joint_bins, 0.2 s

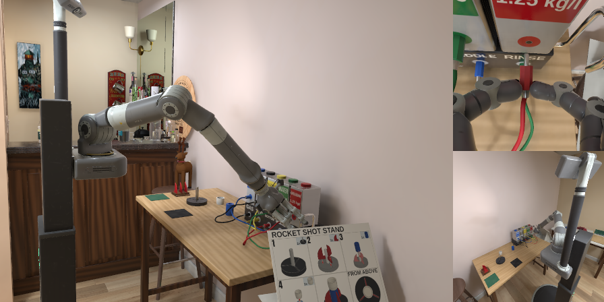R joints 57 67 33 82 -41 6 75, 746 -379 127, 64 -7 -77, 0 -100 8, 8, tips 0 -20 158, 30 97 175, 0 12 160, -30 96 176. Torso joints 910. Base. Camera -171 -1487 622, 48 86 -15, 87 -48 5

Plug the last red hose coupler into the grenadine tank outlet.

126 128 127 127 128 129 128 0 128 128 128 128 128 128 128 128 128 128 128 128 128 128 128 128
